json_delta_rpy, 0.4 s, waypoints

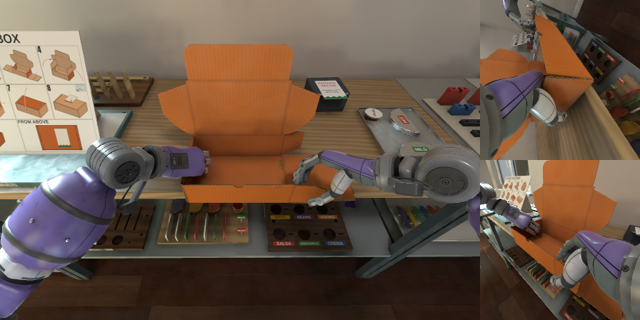R 431 -140 916, -11 52 -85, 90 41 14, 39, tips 15 21 124, 21 73 125, 4 76 125, -12 76 122. L 533 126 866, 62 13 -78, -16 99 4, 20, tips 13 -30 123, 21 -64 124, 4 -66 125, -12 -66 121. Base. Head 0 48. Camera 169 0 1301, 67 0 -74, 0 -100 0

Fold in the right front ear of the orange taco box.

{"right": {"position": {"x": -1.9, "y": -13.5, "z": 1.3}, "rotation": {"roll": 4.1, "pitch": -0.7, "yaw": -2.1}, "grip": 0.43, "thumb": {"thumb_x": 0.0, "thumb_y": -2.3, "thumb_z": -0.1}, "index": {"index_x": 0.0, "index_y": 1.8, "index_z": -0.1}, "middle": {"middle_x": 0.0, "middle_y": -0.5, "middle_z": -0.1}, "ring": {"ring_x": 0.0, "ring_y": -0.2, "ring_z": 0.0}}, "left": {"position": {"x": 1.1, "y": -1.6, "z": 6.9}, "rotation": {"roll": -3.2, "pitch": 11.6, "yaw": 0.3}, "grip": 0.65, "thumb": {"thumb_x": 1.2, "thumb_y": 22.6, "thumb_z": 1.1}, "index": {"index_x": 0.0, "index_y": -21.2, "index_z": 1.2}, "middle": {"middle_x": 0.0, "middle_y": -19.7, "middle_z": 0.1}, "ring": {"ring_x": 0.0, "ring_y": -20.3, "ring_z": 0.1}}, "base": {"forward": 0.1, "left": -0.1, "turn_left": 0.0}}
